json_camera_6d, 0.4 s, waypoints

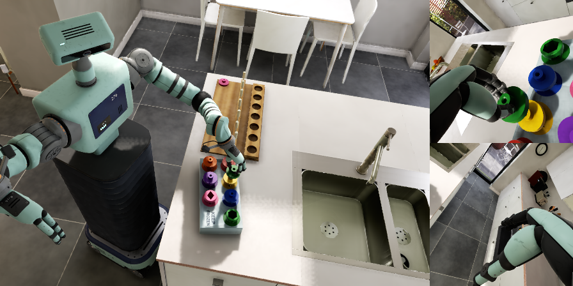R -366 175 672, -7 63 77, 89 39 -24, 81, tips 13 -10 103, 18 89 104, 3 90 105. L 72 100 1218, -8 62 78, -86 -44 26, 14, tips 13 -27 104, 20 -53 105, 6 -54 105. Base. Camera 1160, 8 -63 -77
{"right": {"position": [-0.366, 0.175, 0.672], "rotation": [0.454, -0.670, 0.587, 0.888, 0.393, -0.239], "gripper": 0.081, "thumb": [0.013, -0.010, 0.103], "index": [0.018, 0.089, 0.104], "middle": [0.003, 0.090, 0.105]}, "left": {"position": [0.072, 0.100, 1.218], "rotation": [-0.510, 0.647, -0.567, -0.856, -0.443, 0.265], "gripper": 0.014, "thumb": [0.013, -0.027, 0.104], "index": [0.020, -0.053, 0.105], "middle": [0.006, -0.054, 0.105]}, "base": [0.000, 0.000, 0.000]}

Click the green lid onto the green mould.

{"right": {"position": [-0.366, 0.175, 0.672], "rotation": [0.454, -0.670, 0.587, 0.888, 0.393, -0.239], "gripper": 0.081, "thumb": [0.013, -0.010, 0.103], "index": [0.018, 0.089, 0.104], "middle": [0.003, 0.090, 0.105]}, "left": {"position": [0.071, 0.198, 1.150], "rotation": [-0.600, 0.592, -0.538, -0.797, -0.504, 0.334], "gripper": 0.000, "thumb": [0.014, -0.039, 0.100], "index": [0.019, -0.047, 0.103], "middle": [0.005, -0.048, 0.102]}, "base": [0.000, 0.000, 0.000]}
